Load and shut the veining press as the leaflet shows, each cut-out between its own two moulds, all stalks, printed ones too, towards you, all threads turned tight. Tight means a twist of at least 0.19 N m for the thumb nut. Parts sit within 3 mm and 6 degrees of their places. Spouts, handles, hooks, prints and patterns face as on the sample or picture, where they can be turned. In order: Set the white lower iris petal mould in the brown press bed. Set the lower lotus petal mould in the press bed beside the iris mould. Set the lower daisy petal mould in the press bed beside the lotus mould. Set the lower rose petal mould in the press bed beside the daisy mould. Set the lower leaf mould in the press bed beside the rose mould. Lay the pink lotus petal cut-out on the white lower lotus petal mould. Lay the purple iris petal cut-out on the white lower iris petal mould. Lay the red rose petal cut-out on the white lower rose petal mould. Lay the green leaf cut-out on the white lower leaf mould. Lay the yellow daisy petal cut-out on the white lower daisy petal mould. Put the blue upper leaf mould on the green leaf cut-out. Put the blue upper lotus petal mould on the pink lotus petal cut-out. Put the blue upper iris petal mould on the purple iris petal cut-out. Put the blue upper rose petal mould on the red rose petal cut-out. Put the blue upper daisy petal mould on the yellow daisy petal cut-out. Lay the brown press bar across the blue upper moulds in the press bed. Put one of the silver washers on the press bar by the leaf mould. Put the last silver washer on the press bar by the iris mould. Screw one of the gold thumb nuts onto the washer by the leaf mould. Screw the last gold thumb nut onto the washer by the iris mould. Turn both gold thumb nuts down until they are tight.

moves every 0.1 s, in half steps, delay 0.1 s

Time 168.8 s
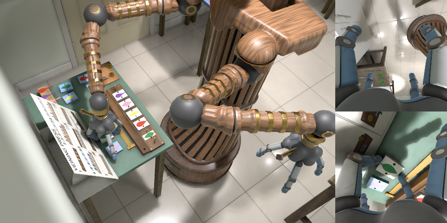C556 R438842439500600500592500540076t500452679i643500660m500547679r355500658e428735536 L625761368500600500405500532195t500610679i610500679m500390679r390500679e524697381

hold
Rt500505500i503500497m500495500
R501498504
Rt500505500m500495500
Rt500505500m500495500
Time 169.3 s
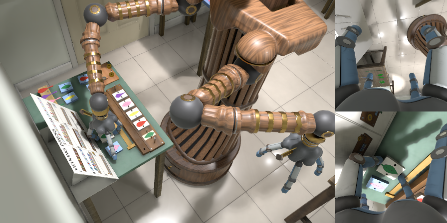C556 R438842439500600500592500540068t500456679i642500661m500543679r354500658e428735536 L625761367500600500405500532195t500610679i610500679m500390679r390500679e524697381

Rt500501500m500499500
Rt500502499i502500498m500497499r503500503
R500492502i501500499r505500505
R500478502t500503499i500500499m500495498r506500505
R500468502i500500499r504500503
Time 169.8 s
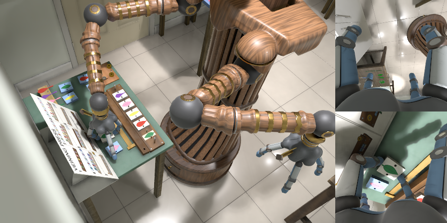C556 R438841439500600500592500540066t500457679i641500662m500543679r357500661e428734536 L625761367500600500405500532195t500610679i610500679m500390679r390500679e524697381

R501468504
R501476504i503500497m500496499r502500502
hold
hold
